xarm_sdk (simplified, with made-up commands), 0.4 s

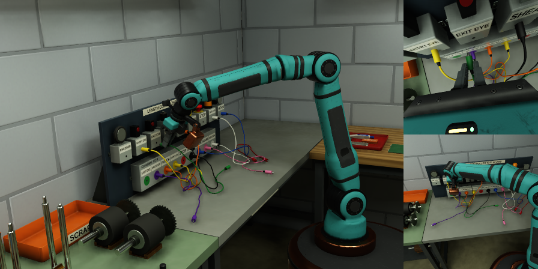R 552 570 202, 50 7 -86, 15 -99 1, 14. Camera -694 1761 668, 64 -72 -25, -75 -65 -5
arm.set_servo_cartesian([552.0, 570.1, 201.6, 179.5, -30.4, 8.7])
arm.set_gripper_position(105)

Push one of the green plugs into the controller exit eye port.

arm.set_servo_cartesian([538.4, 621.0, 90.7, 180.2, -30.7, 11.5])
arm.set_gripper_position(1)
